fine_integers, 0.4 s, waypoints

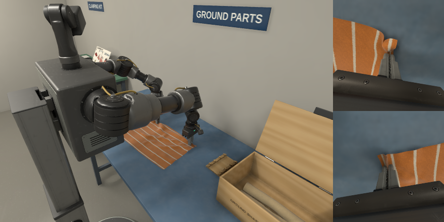R 598 -71 14, 1 0 -100, -99 -12 -1, 2. L 585 253 14, 0 0 -100, 100 2 0, 2. Base. Camera -119 -760 803, 53 69 -49, 79 -62 -1
59830,-7075,1359,-23436,20793,-79,242,58458,25267,1356,22044,22381,1,208,0,0,0

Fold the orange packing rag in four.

59476,-7118,1490,-23412,20886,74,360,58208,25300,1435,22082,22377,42,399,0,0,-11
